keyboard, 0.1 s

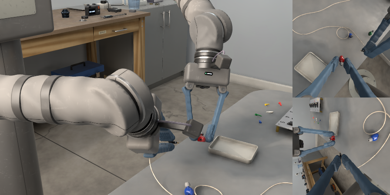R 43 358 604, 32 66 67, -8 73 -68, 3. L 126 369 650, -10 87 -47, -99 -10 3, 16. Camera 1251, 0 39 92, 100 0 0

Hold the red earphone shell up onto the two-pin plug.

R> d2 r1 e1 x3 L> r1 s5 k3 e4 l3 x16
